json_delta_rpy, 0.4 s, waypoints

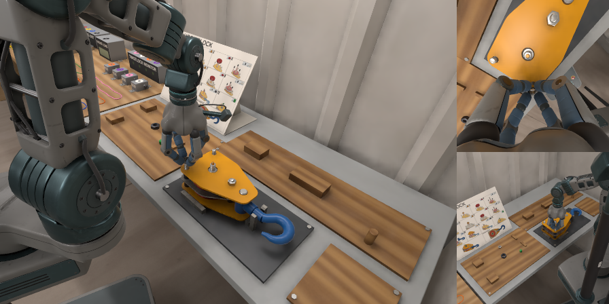R 413 61 113, -1 0 -100, -99 -17 1, 15, tips 0 -17 157, 17 0 157, 0 17 157, -17 0 157. Base. Camera 252 -461 540, 38 70 -60, 90 -44 5

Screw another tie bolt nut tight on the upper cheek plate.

{"arm": {"position": {"x": -0.3, "y": -0.6, "z": -12.5}, "grip": 0.00, "thumb": {"thumb_x": 0.0, "thumb_y": 6.9, "thumb_z": -3.4}, "index": {"index_x": -11.1, "index_y": 0.0, "index_z": -5.6}, "middle": {"middle_x": 0.0, "middle_y": -11.5, "middle_z": -5.9}, "ring": {"ring_x": 11.1, "ring_y": 0.0, "ring_z": -5.5}}, "base": {"forward": 0.1, "left": 0.0, "turn_left": 0.0}}
